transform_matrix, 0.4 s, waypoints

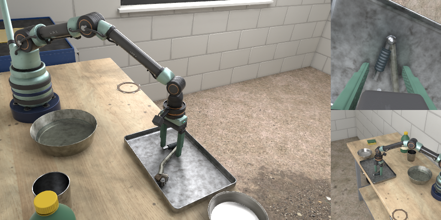R 352 -435 18, 1 -1 -100, 32 -95 1, 57. Camera -48 -1026 619, 45 72 -54, 87 -49 7
matrix: 0.948 0.317 0.006 0.352 0.317 -0.948 -0.007 -0.435 0.003 0.009 -1.000 0.018; gripper: 0.057

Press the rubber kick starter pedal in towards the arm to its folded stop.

matrix: 0.949 0.314 0.005 0.353 0.314 -0.949 -0.006 -0.436 0.003 0.008 -1.000 0.047
